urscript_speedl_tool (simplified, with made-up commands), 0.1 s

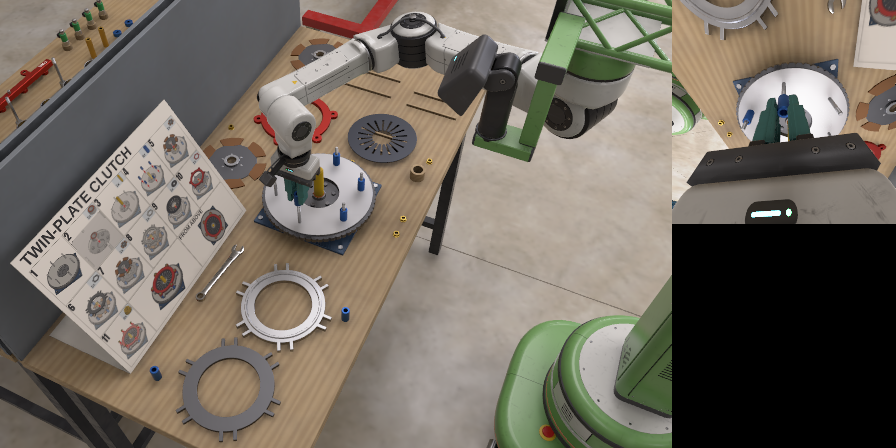R -84 1107 952, 0 100 0, -90 0 43, 16. Base. Camera 1250, 0 79 62, 100 0 0

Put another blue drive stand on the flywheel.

speedl(in_tool([-0.001, 0.004, 0.025, 0.00, 0.00, 0.00]), a=5)
rq_move(255)
set_base([0.000, 0.000, 0.00])
